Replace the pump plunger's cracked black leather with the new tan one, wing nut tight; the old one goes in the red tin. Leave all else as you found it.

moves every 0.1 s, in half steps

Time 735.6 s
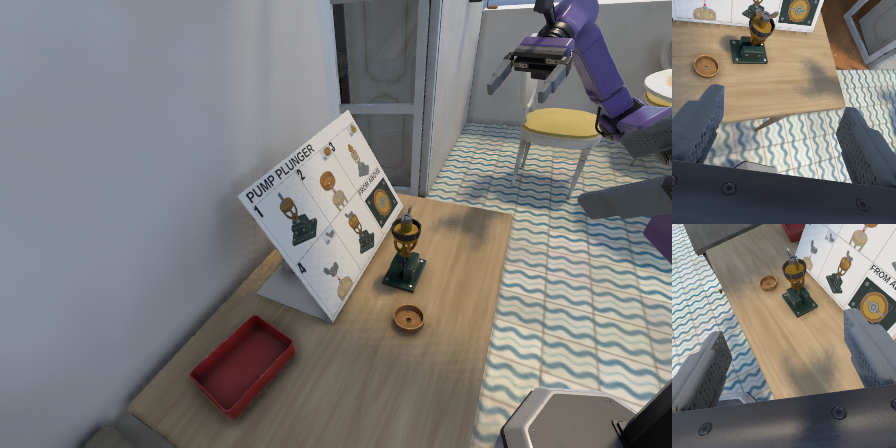C536 R583557428434548442434501575094e675593465 L568550333462564567571473565094e608542219

hold
B504500494
B513500479
R499500501 B526499460
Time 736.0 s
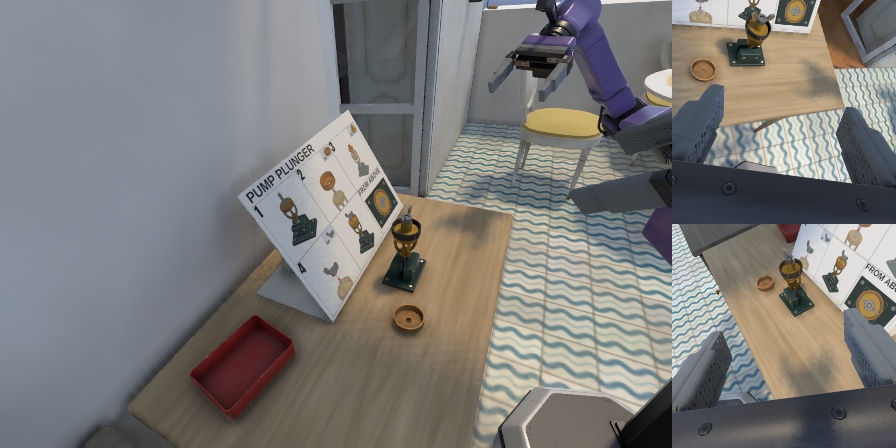C536 R584557431432548445437500578094e675593465 L566550336464563569573473563094e604542220

B535498445
R493504507 L490504507 B539498440
B536498446
B528499459
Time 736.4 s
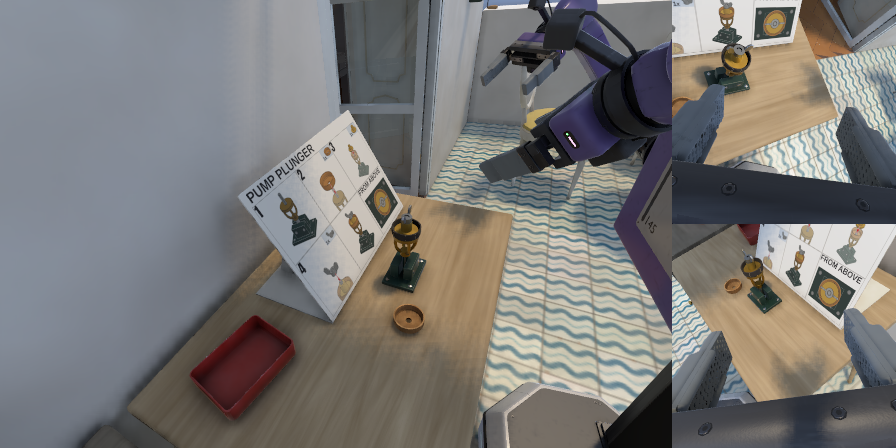C536 R584558446424548456450501587094e681594464 L551550355476564573582472551094e572542233

B515500478
R506496494
L506496492
R500498494
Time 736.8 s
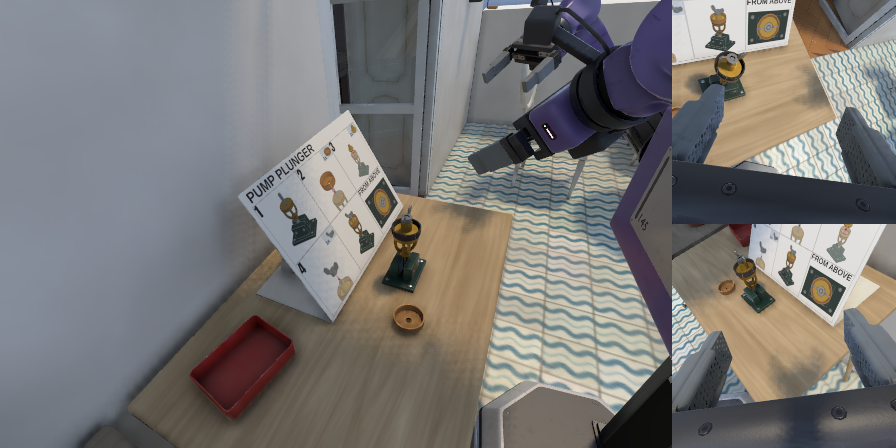C536 R585557447423548458452501588094e682593464 L551550357477563574583473549094e565542238

L499500499
R496502501
hold
hold
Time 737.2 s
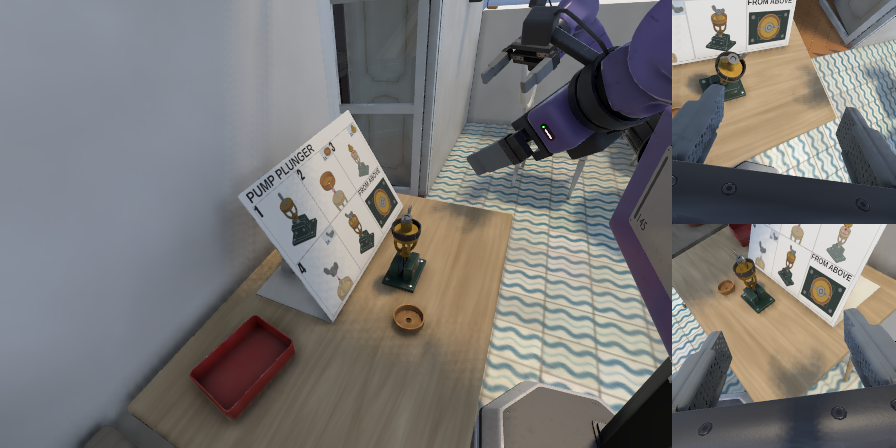C536 R584557447423548457452501588094e682593464 L550550358477564574583473549094e565542237

L491512508496494493466
L477524522492488483500
L460542542484476469500
L447552554477464456500
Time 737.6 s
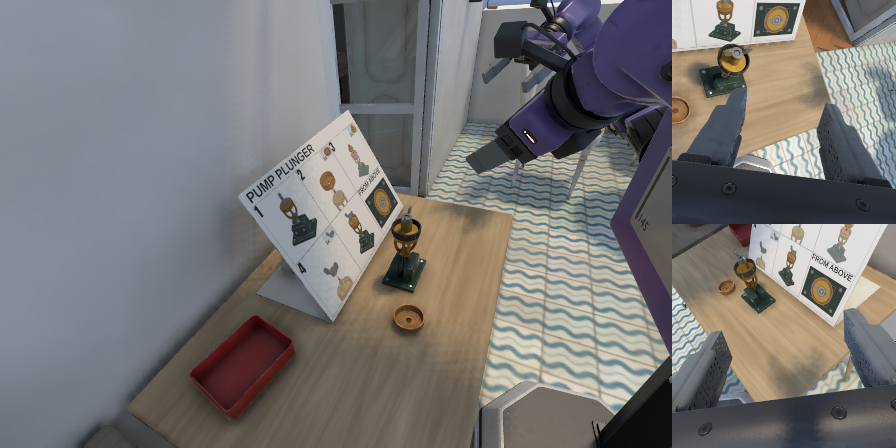C536 R585557447423548458452501588094e682593464 L546554361479570568575467557060e563539241

L442558558470452449500
L444558557464446446500
L448554553463440447500
L450552549461436451500
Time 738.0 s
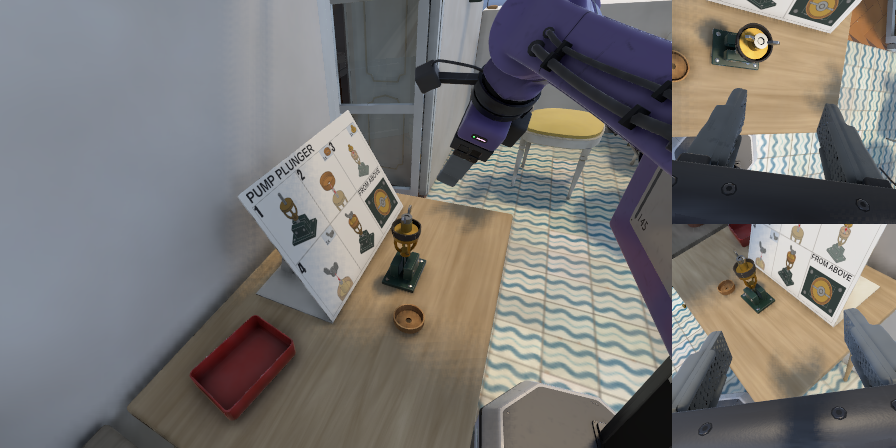C536 R585557447423548458452501588094e682593464 L537563371486587547543462582060e556530260

L451552547461434457500
L452554546458432462500
L452560546457432467500
L454566544457430472500
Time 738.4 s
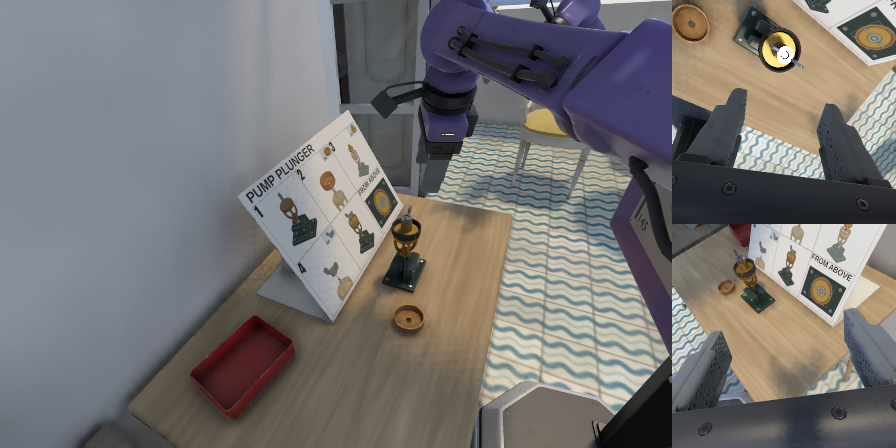C536 R585557447423548458452501588094e682593464 L529573378494598521500479598060e554525283

L457576539459436478500
L465580530466446485500
L478572518478464491500
L490554507487480496500
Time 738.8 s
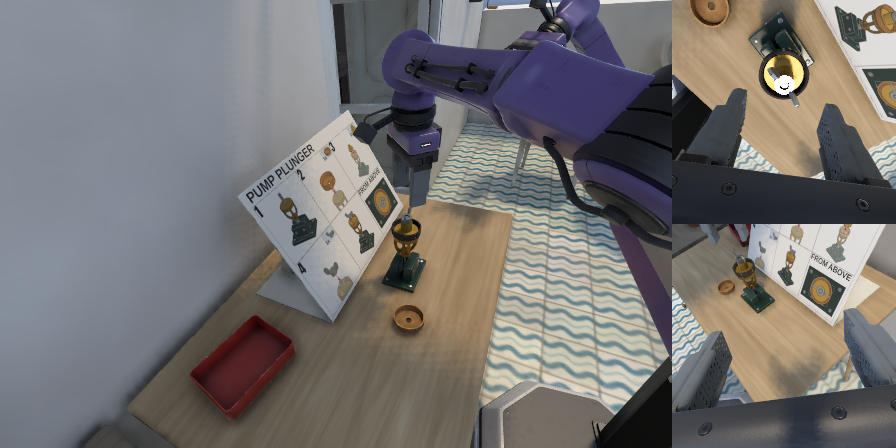C536 R584557447423548458452501588094e682593464 L524584383500600502472498596060e553528303

L497532500
hold
hold
hold
hold
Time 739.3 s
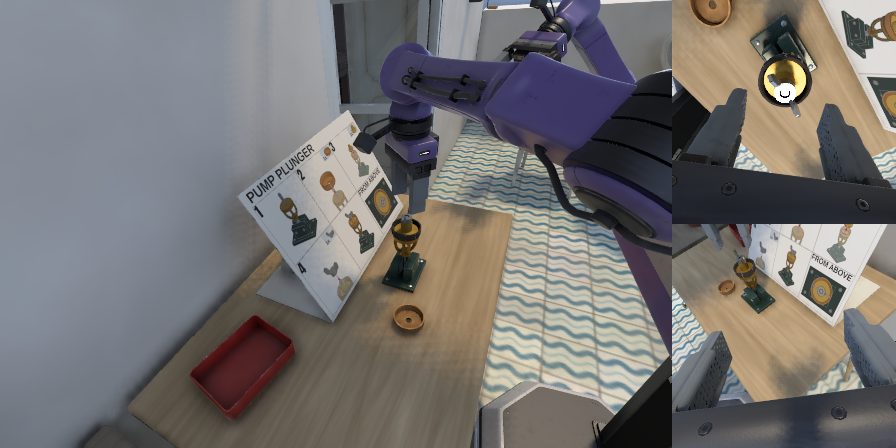C536 R585557447423548458452501588094e682593464 L524588383500600500469500595060e552529304

L499504496
L495512489
L486528471
L478544454
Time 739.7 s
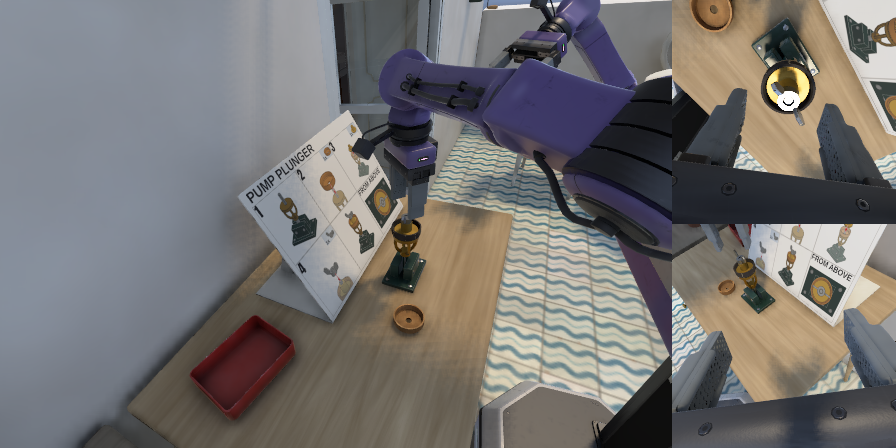C536 R585557447423548458452501588094e682593464 L523591381500600500469500595060e552530303

L474552444
R499500499 L476550443
L487536449500502500500
L502520459500504500500
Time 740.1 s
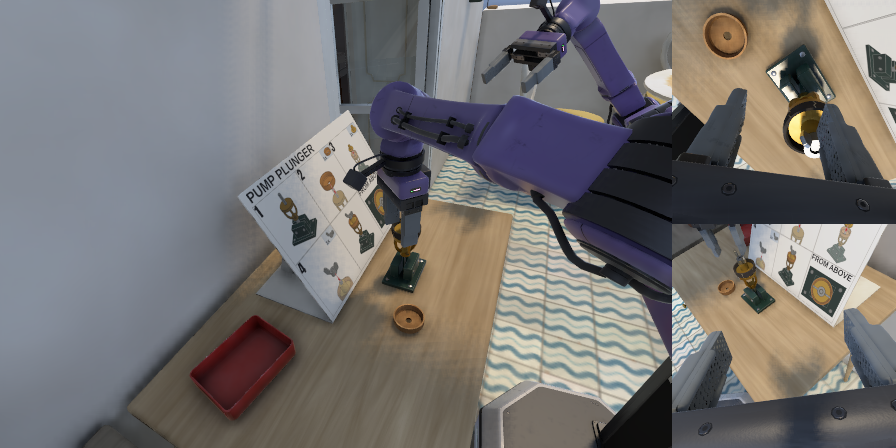C536 R584557447423548458452501588094e682593464 L519598372500600500469500595060e548532295

L529504469500506500500
L553498480500508500500
L574496499500510500500
L582496519500512500500
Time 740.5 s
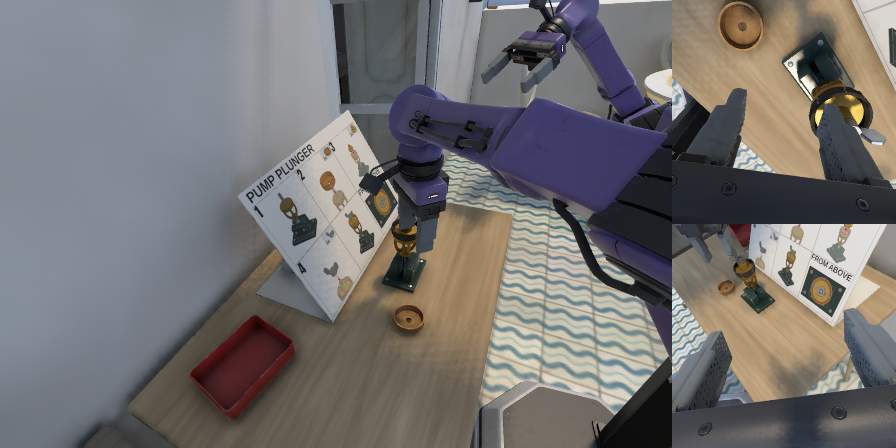C536 R584557447423548457452501588094e682593464 L527598369500600500474500596060e549530289

L566498545500512500500
L538498563500512500500
L490500565500512500500
L452500554500512500500
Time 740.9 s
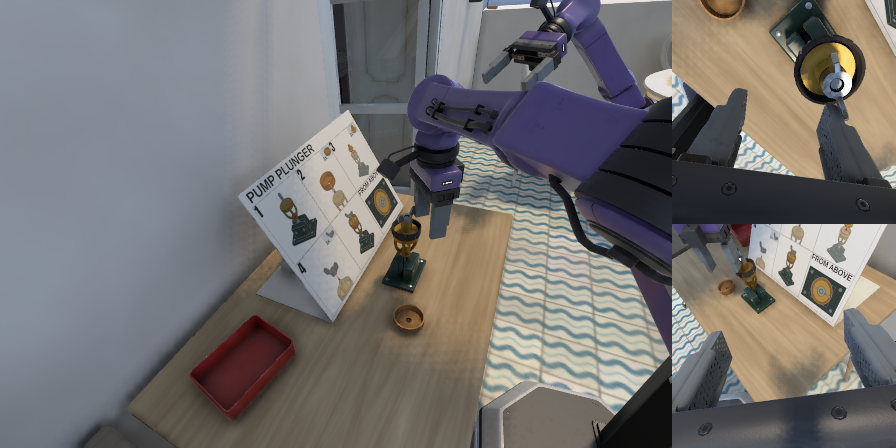C536 R585557447423548458452501588094e682593464 L532598378500600500480500598059e550530296

L420500527500512500500
L410500498500512500500
L416500467500512500500
L437500444500512500500
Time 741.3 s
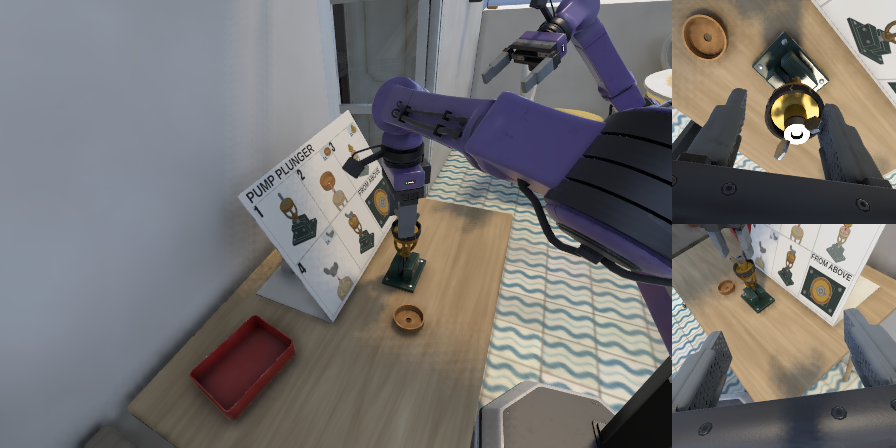C536 R585557447423548458452501588094e682593464 L519598378500600500487500599060e548534301

L480500433501512501500e498488443
L518498435501510501500
L559498454500510500500
L581498480500510500500
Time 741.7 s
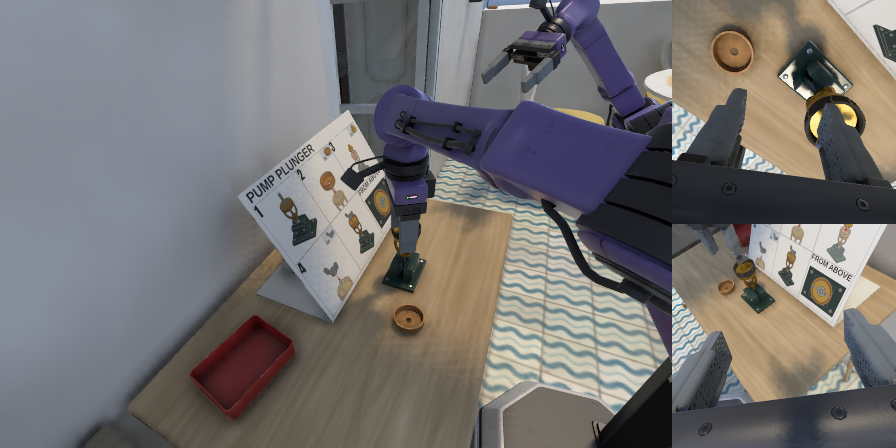C536 R584557447423548458452501588094e682594464 L521598369500600500493500600060e548531291

L585498513500512500500
L571500540499512499500
L534498559499512499500
L496500565499512499500
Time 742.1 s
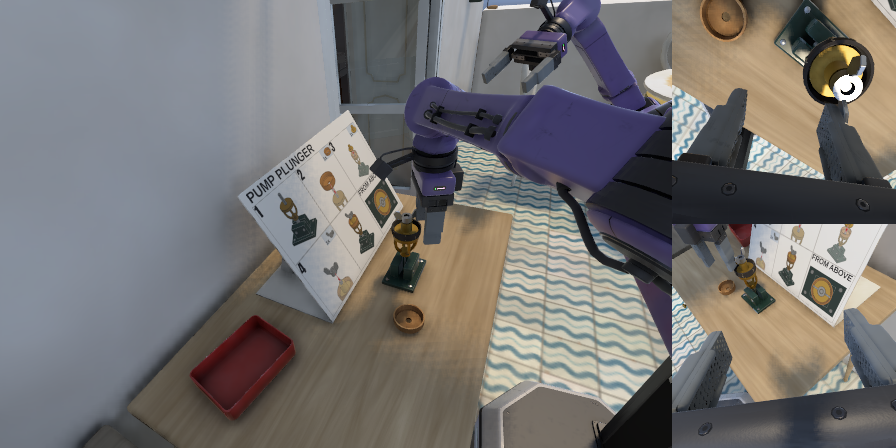C536 R585557447423548458452501588094e682593464 L531598375500600500500500600059e550530293

L454500556500512500500
L423500538500512500500
L408500508501512501500
L411500477501510501500
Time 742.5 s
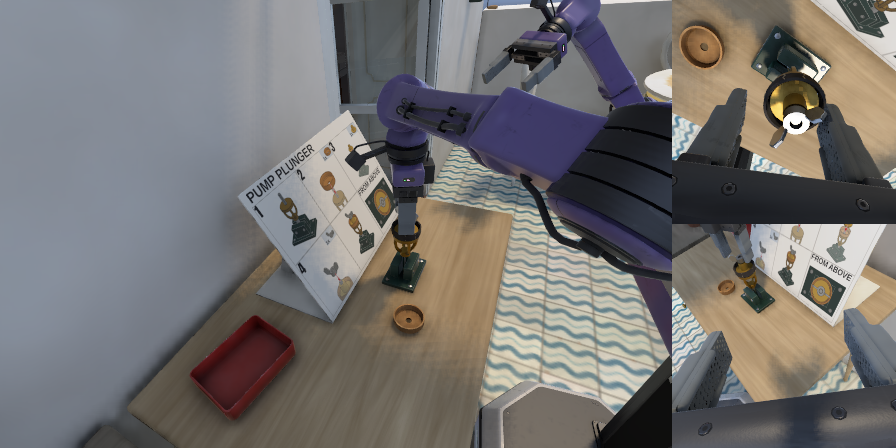C536 R585557447423548458452501588094e682593464 L522598381500600499506501600060e549533302

L440500452501510501500
L476498434500510500500
L521498435500512500500
L556498446500512500500
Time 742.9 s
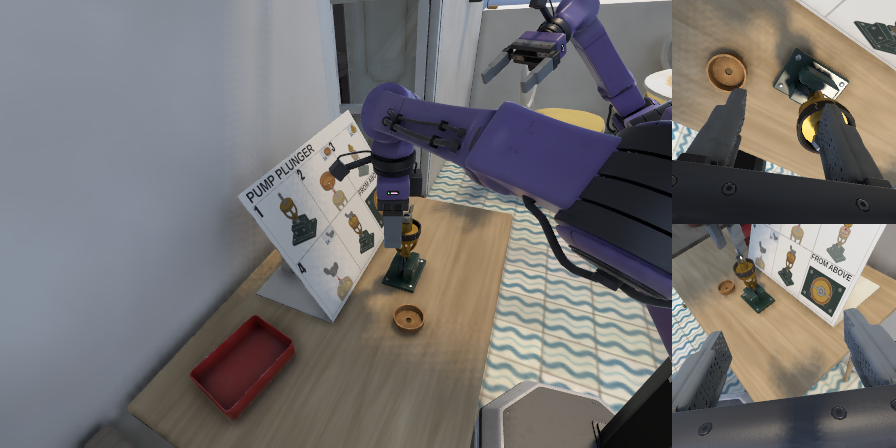C536 R584557447423548458452501588094e682594464 L517598371500600500513500599060e548533295

L580498473500512500500
L585498502500512500500
L569498534499512499500
L540500556499512499500
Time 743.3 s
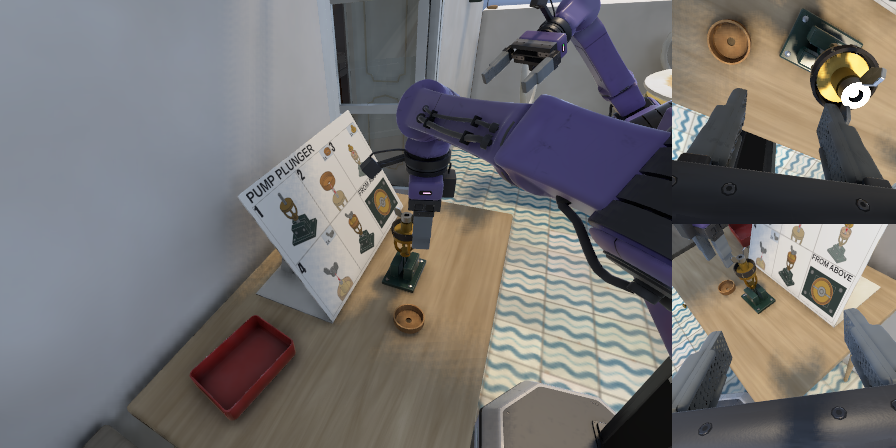C536 R585557447423548458452501588094e682594464 L529597371499600500519500598060e549530290

L495500566499512499500
L458500566500512500500
L424500545500512500500
L411500520503510500500
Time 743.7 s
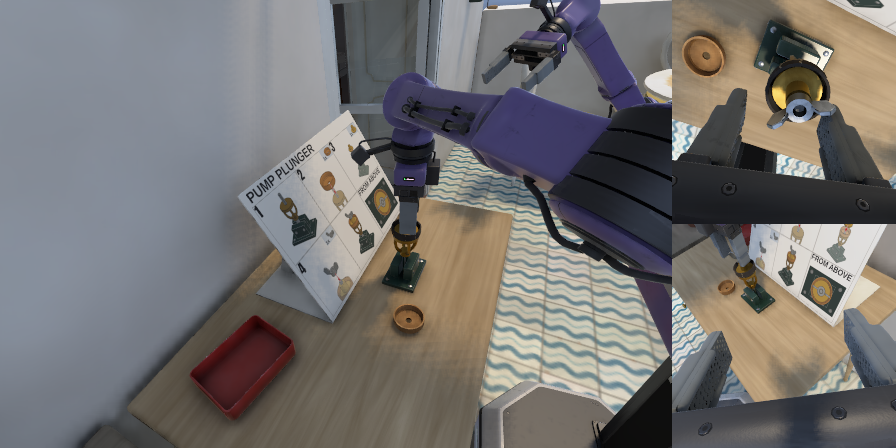C536 R585557447423548458452501588094e682593464 L523597381500600499526501597060e549533301

L415500487501510501500
L436500459501510501500
L476500437501512501500
L515498430500512500500e503478428
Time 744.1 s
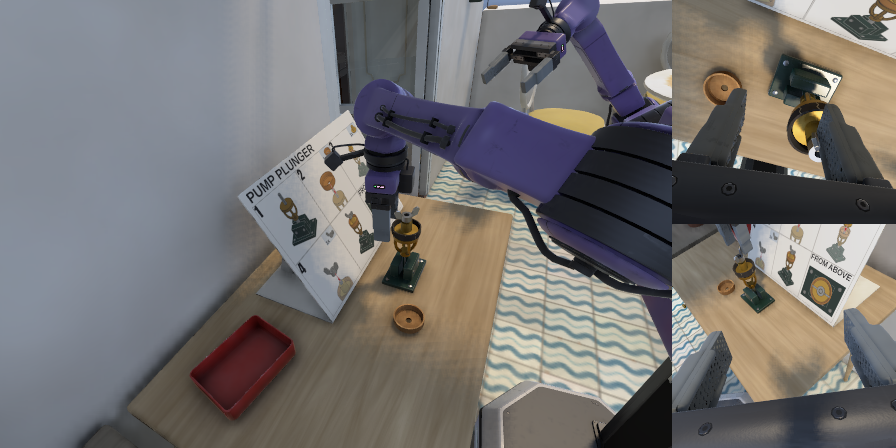C536 R584558447423548458452501588094e682594464 L513597375500600500532500595060e547535300

L553498440500512500500e508472428
L577498462500510500500e514472445
L582498496500510500500
L572498525499512499500
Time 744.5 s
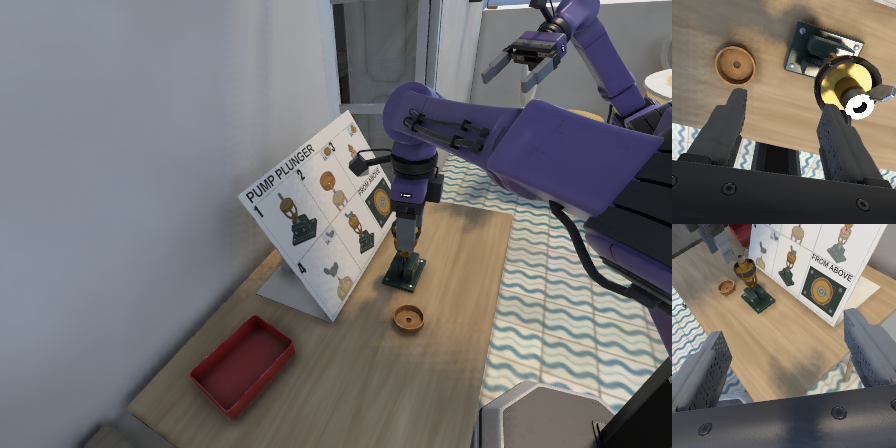C536 R584557447423548457452501588094e682594464 L523597369500600500537500593060e549531289

L537498553499512499500
L501500571499512499500
L459502570500512500500
L430500557500512500500
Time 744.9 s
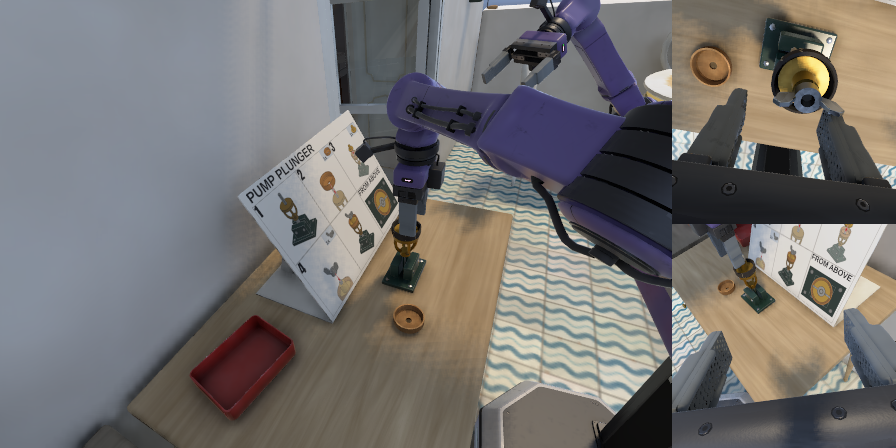C536 R585557447423548458452501588094e682594464 L524597379500600499544501590060e549532299

L416500528501512501500
L421500501501510501500
L459500492
L504500496
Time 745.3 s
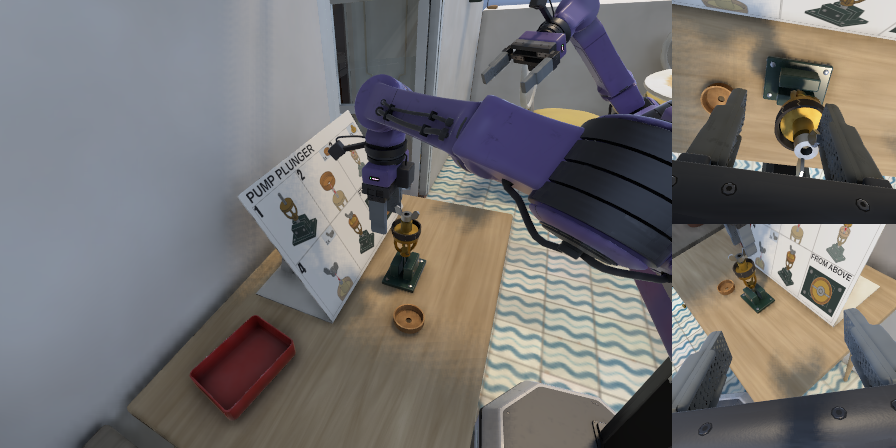C536 R584557447423548458452501588094e682594464 L514597381500600500549500587060e548536305

L548498509
L570498515
L558500514
L532500508
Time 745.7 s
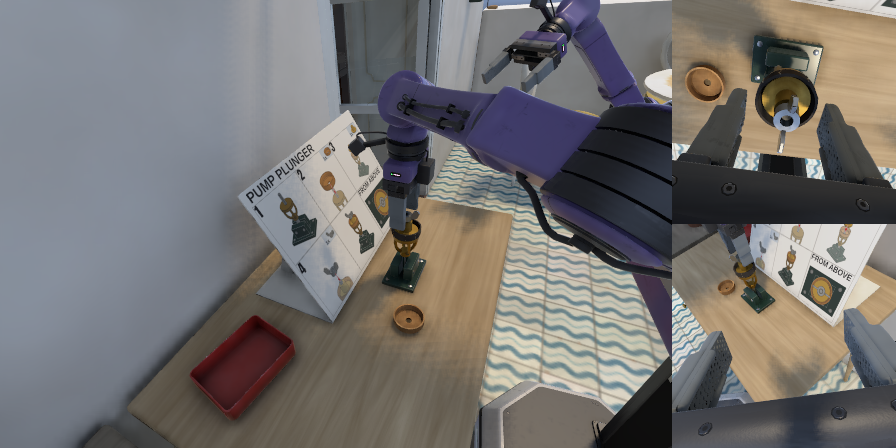C536 R585557447423548457452501588094e682594464 L523597383499600500549501587060e549534304

hold
hold
hold
hold
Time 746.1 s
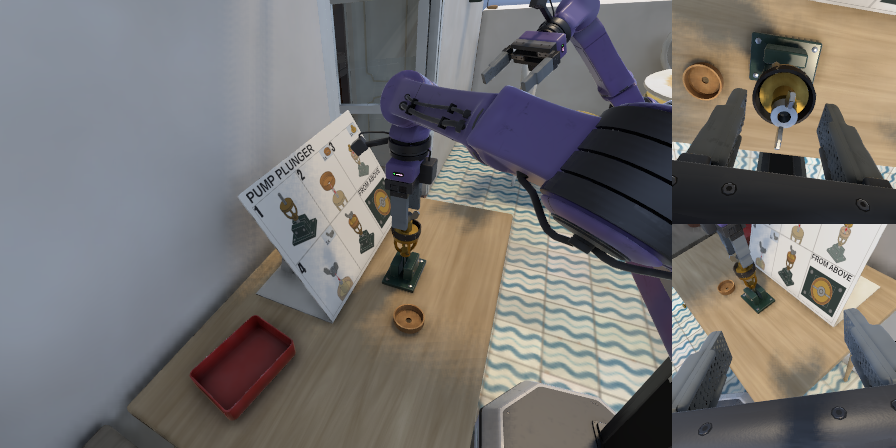C536 R584557447423548458452501588094e682594464 L523597383499600500549500587060e549534304

L501500499500500500460
L501500499500500500460
L499500499500500500461
L500500500
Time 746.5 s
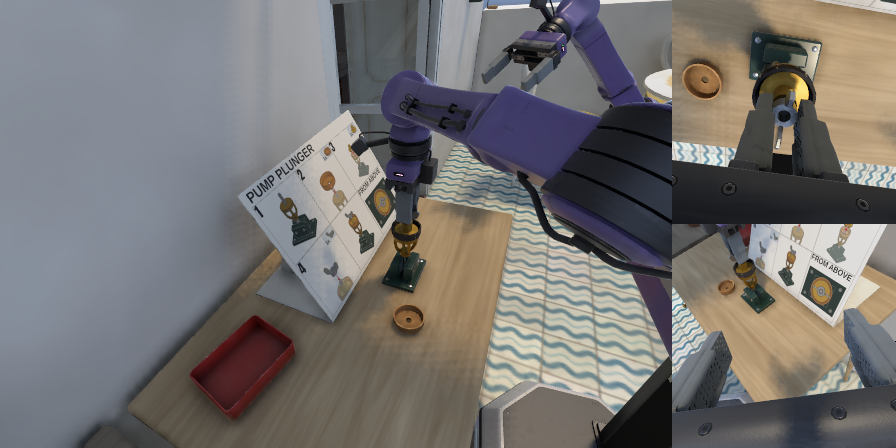C536 R584557447423548458452501588094e682594464 L524597383499600500548500587020e549534304

hold
hold
L500500500500486500500
L500500500500464500500
L500500500501428499500
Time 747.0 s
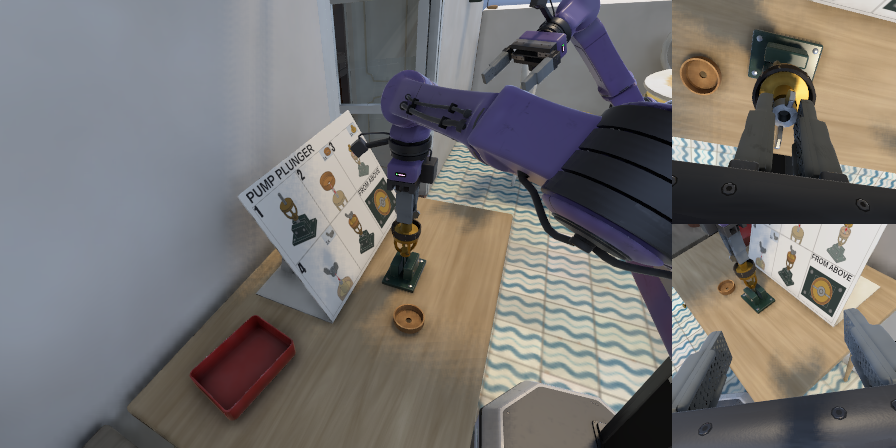C536 R584557447423548458452501588094e682594464 L524597383499600500539500592020e549534304

L500500500501392499500
L500500500501366499500e507490504
L500500500500352500500
L500500500500348500500
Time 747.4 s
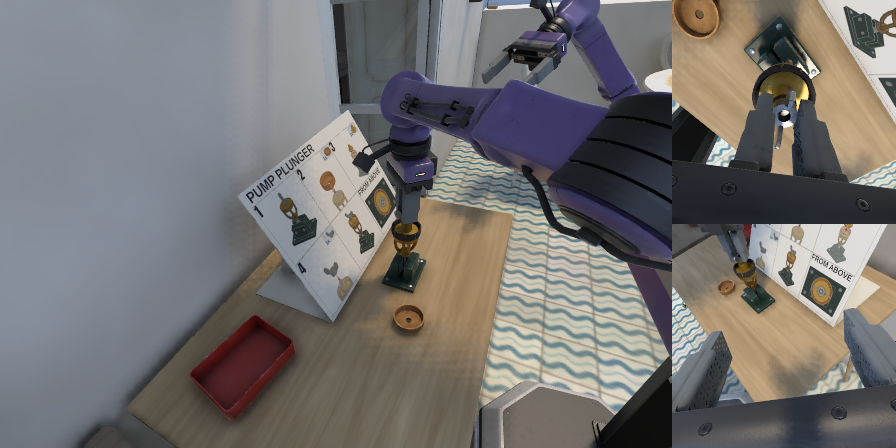C536 R585557447423548458452501588094e682593464 L524597383500600500467500594020e550532304

L500500500500346500500
L500500500500346500500
L500500500500346500500
L500498500500350500500
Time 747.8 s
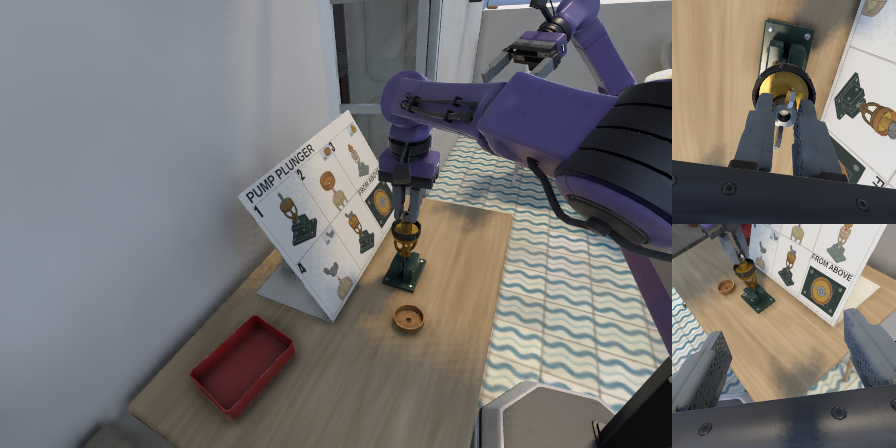C536 R584557447423548458452501588094e682593464 L524597383500600500411500545020e551531305

L500494500500356500500
L500492500500386500500e514484506
L500494500500428500500
hold
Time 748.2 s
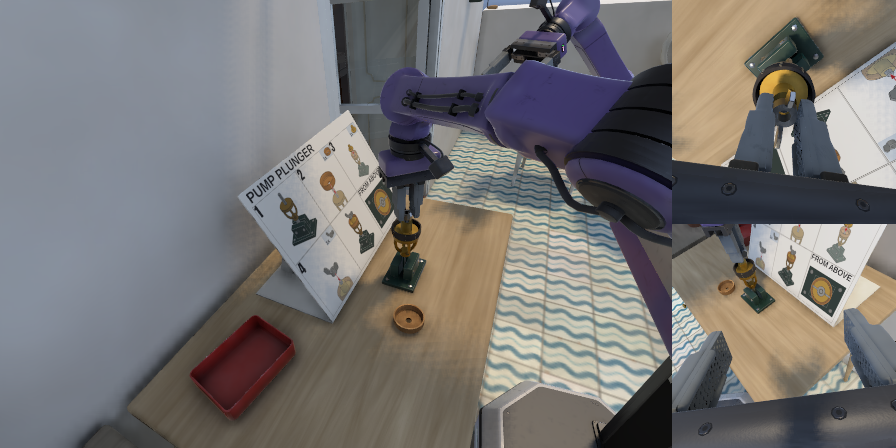C536 R585557447423548458452501588094e682593464 L524596383500600500403500476020e553529306

hold
hold
hold
R486506486500500497460 L501480499500502500500
R471512467502502493460 L501464496500504500500
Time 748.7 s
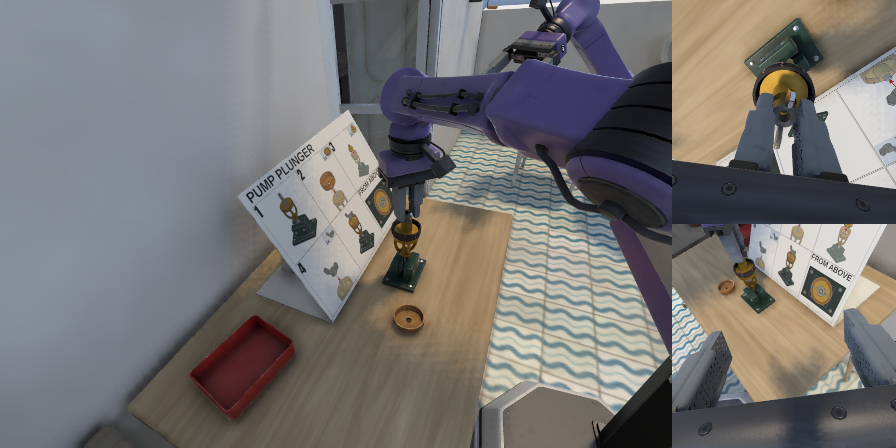C536 R584558447423548458452501588085e682593464 L524596383500600500403500474020e554528306

R446522441504504487460 L503456477500512500500
R428528422506506483485 L505468453500520500500
R415532409507508479500 L507492421500536500500
R410534401508510473500 L510516396500550500500
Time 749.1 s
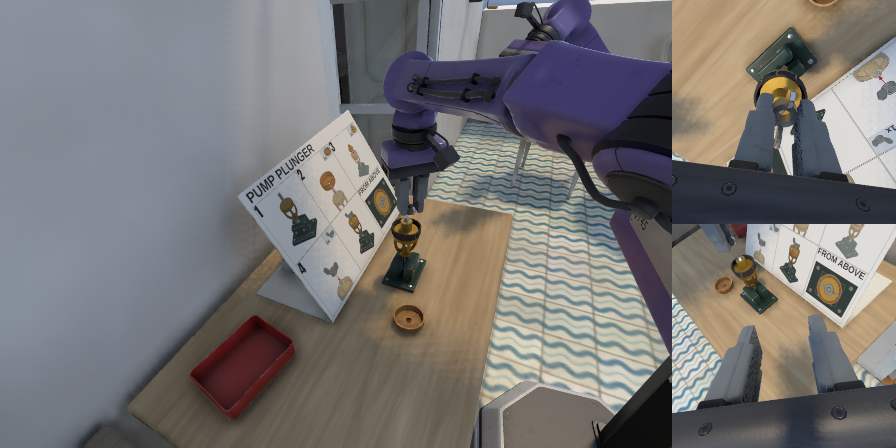C536 R574562437427556461455503589040e677585469 L524590378499600500401499484020e555525299

R409534399510512470500 L512538380499566499500
R409534399511514468500 L515552377499576499500
R407534401512516466500 L515560377499584499500
R408536402512516466500 L515568380499588499500
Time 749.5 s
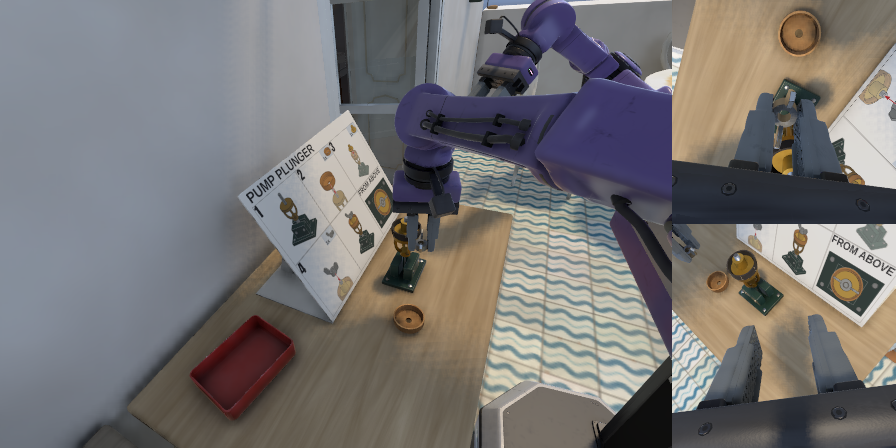C536 R559567420436571469462505592040e660565475 L526597358500600500403499523020e553526280

R408536402513516468500 L515574383499588499500
R410536401513518468500 L515578386499588499500
R410538401513518468500e339396436 L515582391500584500500
R411540402513518471500 L513586396500580500500
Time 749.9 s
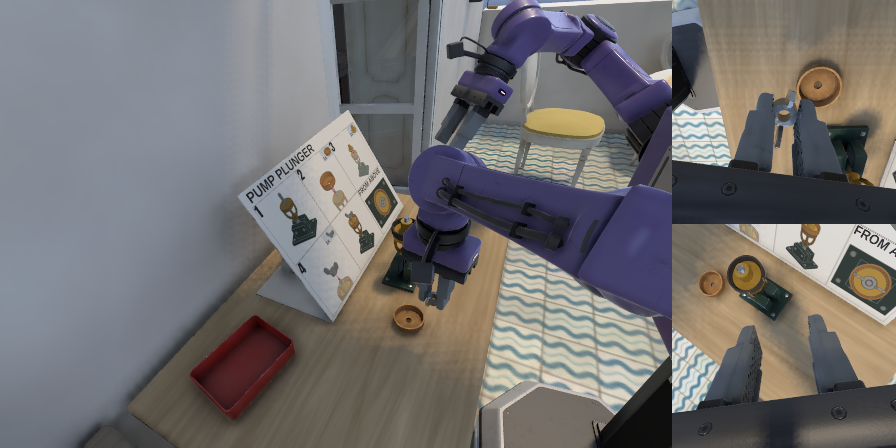C536 R544573405449584481472505596040e634544469 L529610339500600500426500567020e554531262

R411546405512516472500 L513594407500570500500
R414550408512514475500 L511596420499560501500
R422560416510512479500 L508590445499542501500
R433568428509510483500 L505578470499526501500
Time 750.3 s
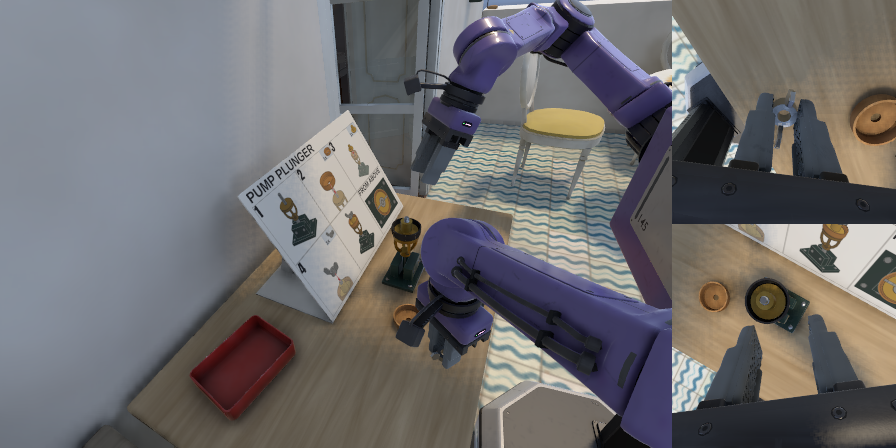C536 R530581389462592491480501598040e611534454 L530625325500600500455500589020e555539251

R457566453 L503562489
R476554476501504496500 L501548499
R493534493 L501528501
R499516499500502500500 L501512501500500500500
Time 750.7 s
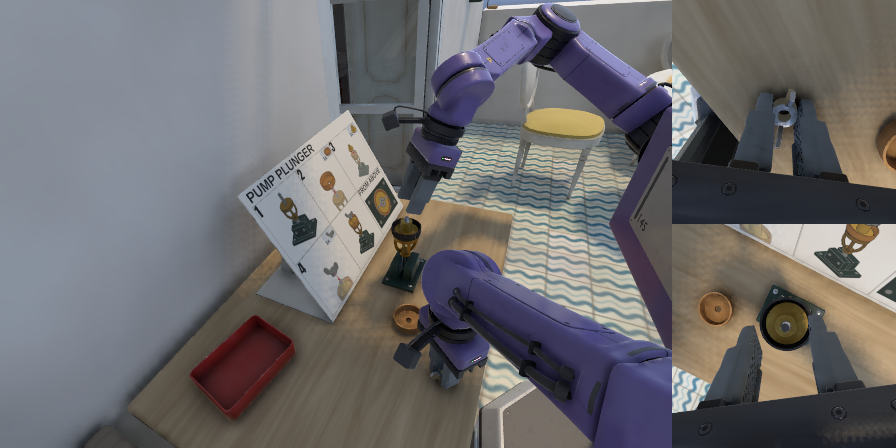C536 R524591383466594494483500599040e601536447 L530634324500600500459500591020e552542252

hold
hold
hold
hold
